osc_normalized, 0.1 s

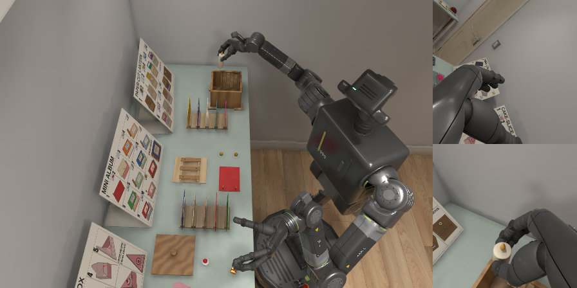R 134 -804 231, 60 -13 -79, -21 -98 0, 20, tips 15 28 124, 24 62 125, 7 64 125, -10 42 56, -22 42 51. L 535 190 496, 90 -43 0, -43 -90 -5, 96, tips 15 12 123, 21 -106 124, 4 -106 125, -13 -107 122, -28 -104 102. Base. Camera 746 507 1393, -25 -56 -79, -92 40 1

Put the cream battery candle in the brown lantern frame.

[0.059, 0.075, -0.023, 0.003, 0.001, -0.091, 0.88, 0.000, 0.000, 0.000, 0.000, 0.000, 0.000, 0.000, 0.000, 0.000, 0.000, 0.000, 0.000, 0.000, 0.000, 0.000, 0.000, 0.000, 0.000, 0.000, 0.000, 0.000, -1.00, 0.000, 0.000, 0.000, 0.000, 0.000, 0.000, 0.000, 0.000, 0.000, 0.000, 0.000, 0.000, 0.000, 0.000, 0.000, 0.000, 0.000, 0.000]
